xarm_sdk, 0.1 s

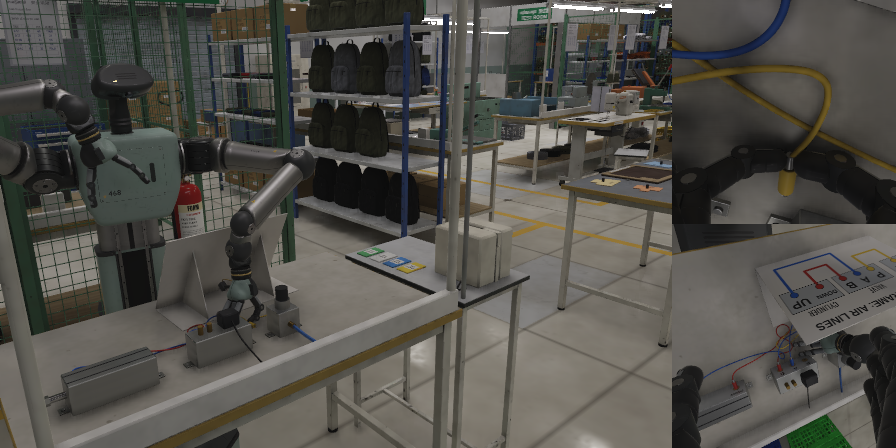R 288 -62 420, 0 35 -94, 0 94 35, 126, tips 0 -75 145, 23 74 147, 0 74 147, -23 74 147. L 455 215 -1, 17 -3 -98, -36 93 -10, 4, tips 0 16 126, 23 -95 135, 0 -6 129, -23 -92 138. Base. Camera 1862 -260 754, -84 47 -29, 49 87 -2
right.set_servo_cartesian([287.6, -62.0, 420.0, 159.8, 0.0, -179.9])
right.set_gripper_position(850)
right.move_thumb(0.0, -75.3, 145.1)
right.move_index(23.0, 73.6, 146.7)
right.move_middle(0.0, 73.6, 146.7)
right.move_ring(-23.0, 73.6, 146.7)
left.set_servo_cartesian([455.1, 215.0, -0.6, -174.4, 8.6, -157.8])
left.set_gripper_position(24)
left.move_thumb(0.0, 15.7, 126.2)
left.move_index(23.0, -94.9, 135.4)
left.move_middle(0.0, -5.6, 128.8)
left.move_ring(-23.0, -92.2, 137.8)
base.move(0.0, 0.0, 0.0)

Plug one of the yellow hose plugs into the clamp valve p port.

right.set_servo_cartesian([287.9, -62.1, 419.9, 159.7, -0.1, -179.9])
left.set_servo_cartesian([455.1, 214.1, -2.8, -174.2, 8.5, -157.7])
left.set_gripper_position(0)
left.move_thumb(0.0, 11.7, 126.6)
left.move_index(23.0, -88.1, 139.8)
left.move_middle(0.0, 1.4, 125.3)
left.move_ring(-23.0, -90.4, 139.5)
base.move(0.1, 0.0, 0.0)
